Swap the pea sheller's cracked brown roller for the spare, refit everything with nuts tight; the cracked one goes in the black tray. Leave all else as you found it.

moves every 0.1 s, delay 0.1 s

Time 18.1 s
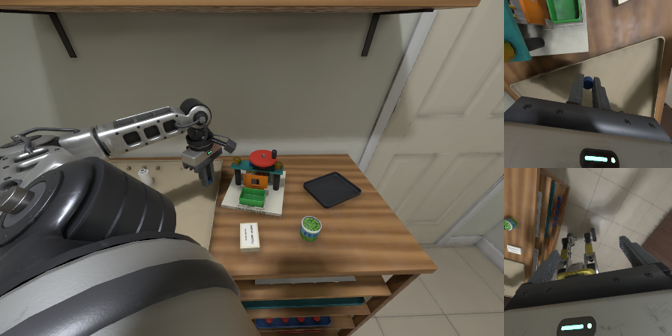C537 R591537239500600500560500420110e595494169 L464602359500600500452500412016e407550314 E553537

L486539494e494506487
L494533498e499504496
L498526499
L500518500
L500511500
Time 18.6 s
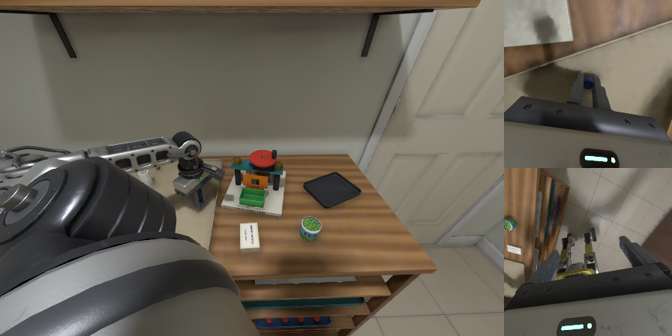C537 R591537240500600500560500420110e595494169 L457620356500600500452500412016e404553308 E553537

L500505500
hold
hold
L500500500500500500510
hold
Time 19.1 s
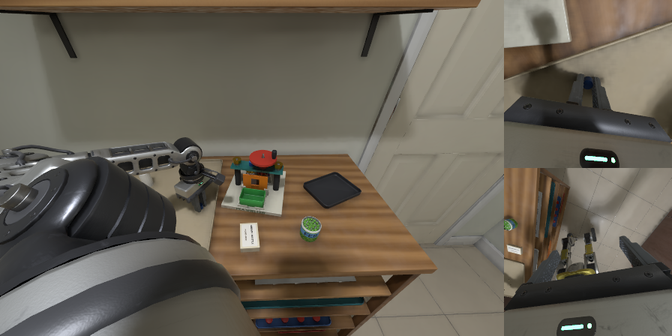C537 R591537240500600500560500420110e595494169 L457624356500600500452500412016e405553308 E553537

hold
hold
L500499500
L500496501
L500492500
L500487500
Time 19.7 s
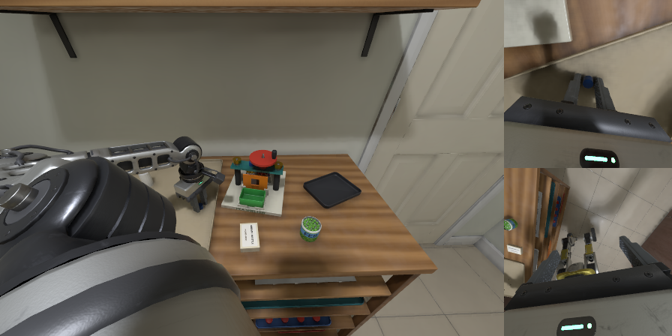C537 R591537239500600500560500420110e595494169 L457623356500600500452500412026e405553308 E553537

L502478501e500501499
L506466502e501500502
L512459505e504497509
L518458508e510493519
L525459511500500501540e515490527
